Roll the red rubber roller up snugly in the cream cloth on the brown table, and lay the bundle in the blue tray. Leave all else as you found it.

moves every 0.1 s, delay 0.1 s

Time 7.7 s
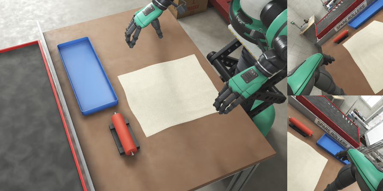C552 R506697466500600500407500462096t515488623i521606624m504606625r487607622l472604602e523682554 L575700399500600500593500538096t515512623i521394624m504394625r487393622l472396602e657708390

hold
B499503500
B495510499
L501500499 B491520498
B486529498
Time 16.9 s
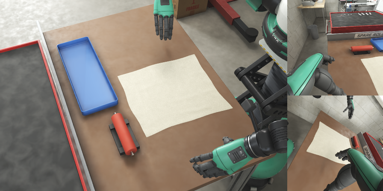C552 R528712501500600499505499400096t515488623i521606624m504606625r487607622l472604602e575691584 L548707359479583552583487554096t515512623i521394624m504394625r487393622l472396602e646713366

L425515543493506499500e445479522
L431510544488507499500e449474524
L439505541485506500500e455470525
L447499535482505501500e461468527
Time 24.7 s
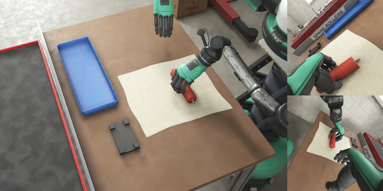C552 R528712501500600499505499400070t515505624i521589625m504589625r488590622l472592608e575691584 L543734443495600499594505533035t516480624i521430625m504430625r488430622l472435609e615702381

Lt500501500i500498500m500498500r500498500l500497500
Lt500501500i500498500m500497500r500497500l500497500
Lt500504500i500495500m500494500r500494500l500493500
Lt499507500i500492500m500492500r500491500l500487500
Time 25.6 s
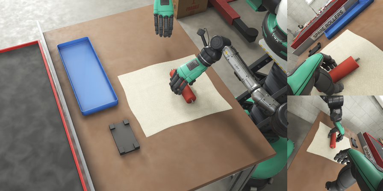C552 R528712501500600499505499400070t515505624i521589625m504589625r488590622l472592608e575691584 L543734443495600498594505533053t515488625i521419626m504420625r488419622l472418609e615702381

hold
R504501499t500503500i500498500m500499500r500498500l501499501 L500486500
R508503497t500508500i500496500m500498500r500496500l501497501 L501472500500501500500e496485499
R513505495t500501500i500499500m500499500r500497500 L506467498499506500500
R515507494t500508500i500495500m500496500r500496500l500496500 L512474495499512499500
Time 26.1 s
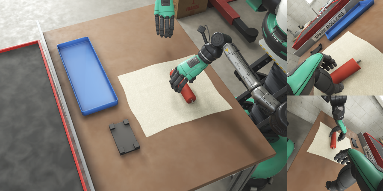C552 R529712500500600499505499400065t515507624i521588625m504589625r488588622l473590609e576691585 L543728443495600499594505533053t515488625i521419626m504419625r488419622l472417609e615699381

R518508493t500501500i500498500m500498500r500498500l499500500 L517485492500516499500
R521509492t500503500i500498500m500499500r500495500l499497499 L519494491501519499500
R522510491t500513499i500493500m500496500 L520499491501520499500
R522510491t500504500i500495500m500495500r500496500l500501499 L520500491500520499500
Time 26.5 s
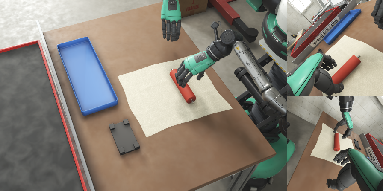C552 R536716497500600499505499400058t515512625i521584625m504586625r488585622l473585610e578690587 L549721440496600499599504512053t515488625i521419626m504419625r488419622l472417609e621697374

R522510491i500495500m500495500r500496500l500498499 L520501491500519499500
R521510491t500498500i500496500m500495500r500495500l500495500 L520500492500519499500
R521511491m500495500l500495500 L520500491500520499500
R520511489t500504500m500499500r500496500l500496500 L520500491500520499500
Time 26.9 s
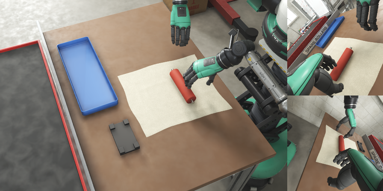C552 R545720493499600499505499400047t515517624i521578625m504580625r488579622l473581609e580690589 L557722436497600500599503484053t515488625i521419626m504419625r488419622l472417609e633697366

R518511487t501515498i500493499m500497499 L520501491500520499500
R516512485t500499500i500499500m500499500l500498500 L520501491500519499500t500498500m500501500r500501500l500501500
R514512483t500503500i500497500m500496500 L520503491500519499500i500501500
R511512482t499494501i500502501 L521506491500519499500t500497500i500503500m500503500r500503500l500503500
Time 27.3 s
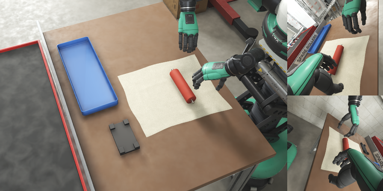C552 R553725488500600499505499400034t516525624i521572625m504577625r488575622l473577609e580692588 L565722432497600500590502457053t515488625i521419626m504420625r488419622l473417609e644697361

R509510483i500501500m500498500 L522511490500520499500t500496500i500502500m500501500
R507509485 L523515490500520499500t500489498i500505499m500503499r500505500l500505500
R505507489 L522519490500518499500t500496500i500504500m500504500
R503505492 L520518491500515499500t500494500i500504500m500503500
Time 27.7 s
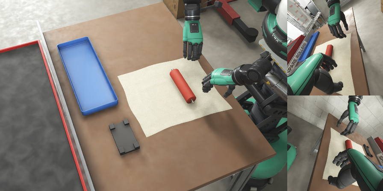C552 R556730481500600499505499400039t515520625i521574625m504574625r488575622l472577609e576696584 L575726428498600500575501433045t515482624i521422625m504422625r488422622l473421609e655697358

R502502495 L513512494500509499500t501487498i500509499m500505499
L505504498500504500500t500502500i500501500m500501500
Li500498500
R500500501
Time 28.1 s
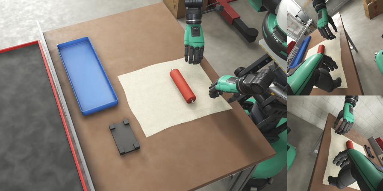C552 R557731478500600499505499400039t515520625i521574625m504574625r488575622l472577609e575697582 L580731426499600501564501423028t516472623i521430625m504427625r488425622l473423609e662697357

L500501500
R500504500 L500504500
R500508500 L499508499e500498500
R500510499 L499509499
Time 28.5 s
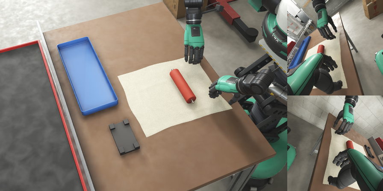C552 R557732479500600499505499400039t515520625i521574625m504574625r488575622l472577609e575697583 L580732426499600501564501423040t515481624i521426625m504426625r488425622l473423609e662697357

R500510499 L499509499
R500510500 L500510500
R500509500 L500509500
R500508500 L500506500
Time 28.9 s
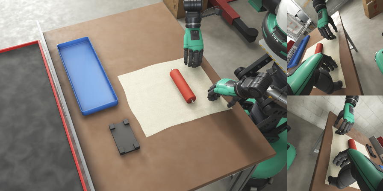C552 R557736478500600499505499400039t515519624i521574625m504574625r488575622l472577609e575698583 L580736426499600501564501423040t515481624i521426625m504426625r488425622l473423609e662697357

hold
R500508500499500499500
hold
Rt501500500 Lt500500501
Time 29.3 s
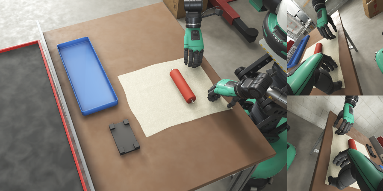C552 R557736478499600499505499400040t514519624i521574625m504574625r488575622l472577609e575698582 L580736426499600500564501423040t515481624i521426625m504426625r488425622l473423609e662698357

R499507500
R499506500i501501500
R499504500
R500504499t501500501 L498504500
R500503497t501502500i500498500m500498500r500497500l500497500 L497504502t500497500i500502500m500503500r500503500l500503500
R500504496t500504500i500496500m500496500r500495500l500495500 L497504502t500495500i500504500m500505500r500506500l500505500
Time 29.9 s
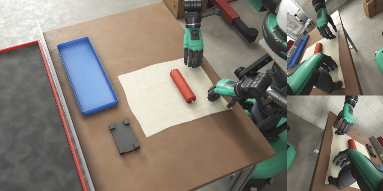C552 R557736478500600499505499400040t515519624i521575625m504574625r488575622l472577609e575699582 L580736426499600500564501423040t515481625i521426625m504426625r488425622l473423609e662698357

R500504496m500496500r500495500l500495500 L497504503m500505500l500506500
R500504496i500496500m500495500r500495500l500495500 L497504503i500504500m500505500r500506500l500505500
R500504496i500496500m500496500r500495500l500495500 L497505503t500494500i500504500m500505500r500506500l500505500
R500504496i500496500m500496500r500495500l500495500 L497505503t501494500i500504500m500505500r500506500l500505500
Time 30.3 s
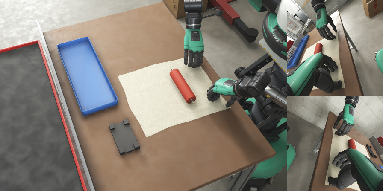C552 R557736477500600499505499400036t514519624i521570625m504569625r488569622l472571609e574699581 L579736427499600500564500423034t514480625i521430625m504431625r488431622l473429609e660698358

R500504495t501501500i500496500m500496500r500495500l500495500 L497505503t501493499i500504500m500505500r500506500l500505500
R500504495i500496500m500496500r500495500l500495500 L497505503t501492499i500504500m500505500r500506500l500505500
R500504496i500496500m500496500r500495500l500495500 L497505503i500504500m500505500r500506500l500505500
R500504496i500496500m500495500r500495500l500495500 L497504503i500504500m500505500r500506500l500505500
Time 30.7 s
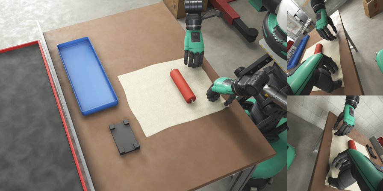C552 R557736475500600499505499400033t514517624i521565625m504564625r488563622l472565609e573700580 L578736428499600500564500423025t514477624i521435625m504438625r488439622l473435609e658699358

R500504496i500496500m500496500r500495500l500495500 L497504502t501495500i500504500m500505500r500506500l500505500
R499504496i500496500m500495500r500495500l500495500 L497504502t501495500i500504500m500505500r500506500l500505500
R499504496i500496500m500495500r500495500l500495500 L497504503t500495500i500504500m500505500r500506499l500505500
Ri500496500m500495500r500495500l500495500 Lt500494500i500504500m500505500r500506499l500505500
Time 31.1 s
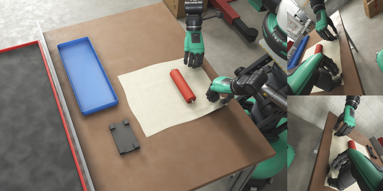C552 R558736474500600499505499400029t515516624i521560625m504559625r488557622l472559609e572701579 L577736429499600500564501423016t515473624i521440625m504444625r488446622l473442609e657699358

R500504498i500496500m500495500r500495500l501494500 Lt500494500i500504500m500505500r500505500l500505500
Ri500496500m500495500r500495500l501494500 Lt500493500i500504500m500505500l500505500
Rt500503500i500496500m500495500r500495500 Lt501493500i500504501m500505500l500505500
Ri500496500m500495500l500497500 Lt501493499i500504500
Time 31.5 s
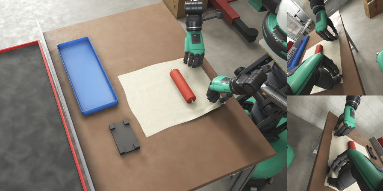C552 R558736473500600499505499400022t515516624i521555625m504553625r488551622l472552609e572701578 L576736430499600500564501423006t514468625i521445625m504450626r487453622l473448609e656700358

Ri500495500m499500500 Lt501493500i500506499m500501499
R499504501i500495500 Lt500494500i500506498
Ri500495499m500501500 Lt500494500
Rt501513499i499497499m500497499 Lt501493497m500505498
